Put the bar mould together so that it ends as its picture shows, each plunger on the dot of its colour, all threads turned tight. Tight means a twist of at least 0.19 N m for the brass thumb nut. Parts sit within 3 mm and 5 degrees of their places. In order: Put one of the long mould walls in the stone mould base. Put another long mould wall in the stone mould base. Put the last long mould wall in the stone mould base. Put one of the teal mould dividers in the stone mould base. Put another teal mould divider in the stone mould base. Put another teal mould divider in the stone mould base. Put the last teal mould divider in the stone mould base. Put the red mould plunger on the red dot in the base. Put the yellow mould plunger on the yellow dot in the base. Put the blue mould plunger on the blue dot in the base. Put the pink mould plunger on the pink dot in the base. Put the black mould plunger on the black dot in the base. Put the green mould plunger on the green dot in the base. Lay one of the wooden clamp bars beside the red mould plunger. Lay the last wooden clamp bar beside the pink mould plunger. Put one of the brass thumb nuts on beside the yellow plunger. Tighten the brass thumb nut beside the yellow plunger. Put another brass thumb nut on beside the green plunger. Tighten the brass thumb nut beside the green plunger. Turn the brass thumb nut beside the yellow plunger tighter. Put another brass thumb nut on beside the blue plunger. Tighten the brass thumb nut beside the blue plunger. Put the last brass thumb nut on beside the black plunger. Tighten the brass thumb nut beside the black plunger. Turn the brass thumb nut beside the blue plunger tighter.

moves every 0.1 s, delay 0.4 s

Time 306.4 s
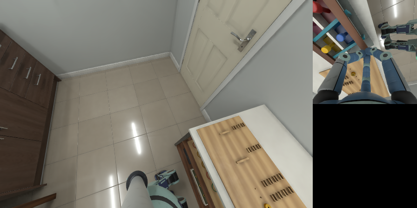C563 R596643140496600497429500571000t500495645i510503647m497508645e550514169 E583563

E549504
hold
hold
hold
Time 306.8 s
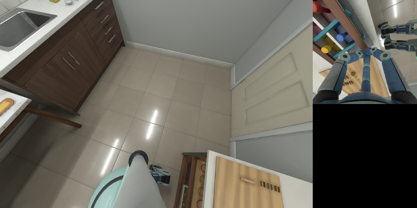C565 R537642106495600499474500597000t500495645i510503647m497508645e512513154 E613565

hold
hold
hold
hold
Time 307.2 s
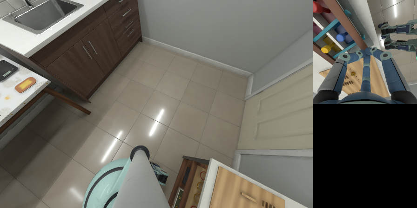C566 R527642104495600499482500598000t500495645i510503647m497508645e505513154 E617566

E493500
E480500
E461500
E441499
E421499
E402499
Ri494501498 E383499
E366498
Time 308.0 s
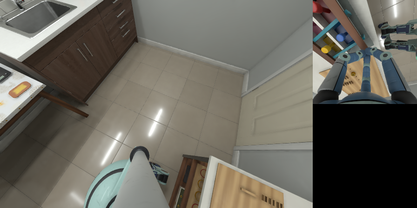C566 R540642107495600499472500596000t500495645i510503647m497508645e513513155 E612566

E350498
E338497
E327497
E319497
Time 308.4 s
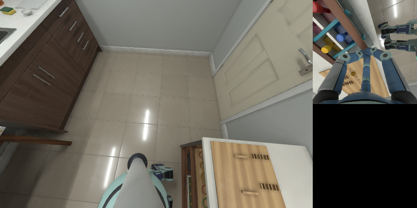C565 R589642134496600497435500576000t500495645i510503647m497508645e545513167 E587566

E313498
E309498
E310497
E311497
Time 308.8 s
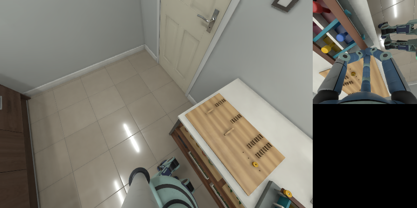C565 R633642214499600495401500516000t500495645i510503647m497508645e578513211 E547565

E316497
E323498
E334498
E347498
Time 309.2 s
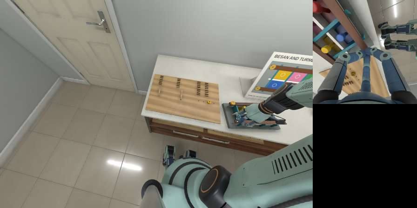C564 R605642316503600496421500439000t500495645i510503647m497508645e571513274 E500564

E361498
E377498
E395498
E414499
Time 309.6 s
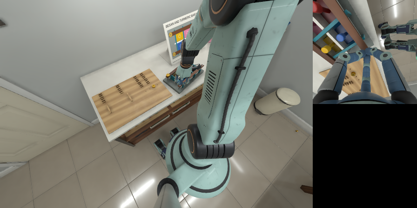C564 R519643365505600499486500401000t500495645i510503647m497508645e523513310 E456564

E434499
E454499
hold
hold
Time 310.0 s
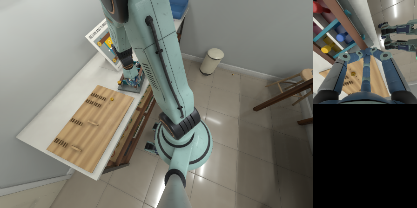C563 R450643356505600502538500407000t500495645i510503647m497508645e482514311 E426563

hold
hold
hold
hold
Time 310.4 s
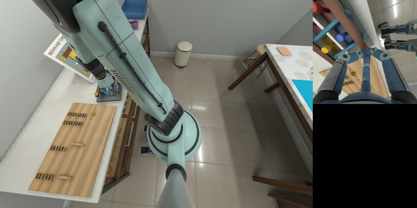C563 R427643343504600503555500417000t500495645i510503647m497508645e467514305 E414563

hold
R500486500t500500499m500499500
R499472498500503500500t500492501i501504499m493502501
R497468488500518501500t500482501i511510500m484508502
R495470477501534501500t500477501i516512500m481510501
R494479470501544501500m484506501
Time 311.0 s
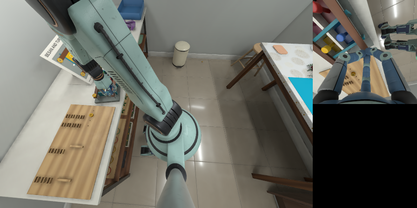C563 R427642342504600502556500417000t500495645i510503647m497508645e468513304 E414563

R493488468501548502500t500492500i507504500m491502500
R492492468500549502500t500499500m496499500
R492492467500551502500
R493492467500551502500
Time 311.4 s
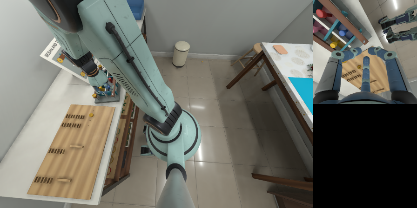C563 R425629336504600503524502403033t500475646i521513647m482515647e476508296 E414563

R492492466500551502500t500501500i500499500
R492492466499551502500i499499500m500499500
R493492467499551502500t500501500
R493492467499550502500
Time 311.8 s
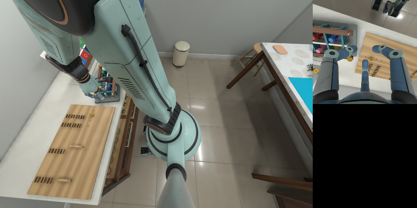C563 R422625322503600502452504412042t500471646i525515647m476515647e480506291 E414563

R493493467499550502500
R492493468499550501500
R493493469498547501500
R494494475498538501500
